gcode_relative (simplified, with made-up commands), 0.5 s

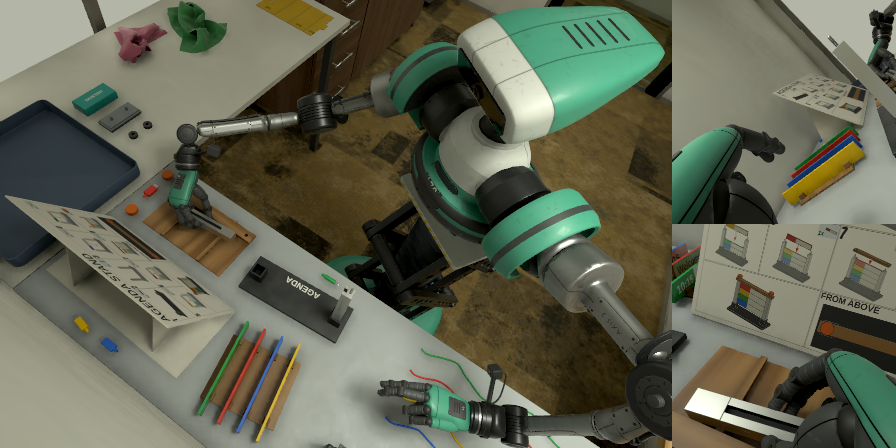R 574 -244 37, -30 40 -87, 80 59 -1, 19, tips 16 28 124, 24 61 125, 6 63 124, -10 40 63, -21 40 56. L 309 344 109, 60 -35 -72, -55 48 -69, 96, tips 15 12 123, 23 -106 124, 6 -106 125, -10 -40 66, -21 -39 60. Base. Camera 613 360 990, -33 -43 -84, -91 39 16

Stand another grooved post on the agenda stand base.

T1 G91 G1 X0.2 Y-0.1 Z26.6 A0.0 B0.0 C0.0 S4.5
T1 M100 (thumb) 2.6 -0.6 0.2
T1 M100 (index) 0.0 0.7 0.7
T1 M100 (middle) -0.8 0.9 1.0
T1 M100 (ring) 0.2 1.0 -4.0
T1 M100 (little) -0.6 0.1 -3.6
